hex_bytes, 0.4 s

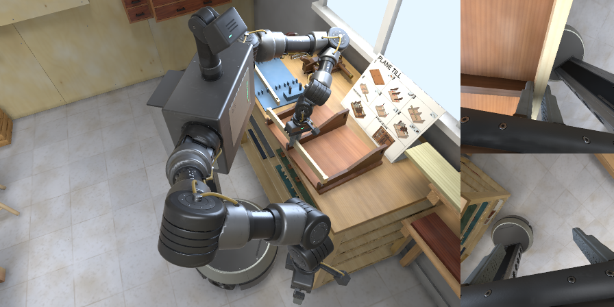R 107 876 255, 0 100 0, -30 0 -95, 110. L 182 1122 911, -15 98 -8, -89 -17 -41, 14. Base. Camera 1216, -7 79 61, 100 9 0

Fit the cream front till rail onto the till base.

8008008008008008000007FE7EF85A8018087D3FFF800800800
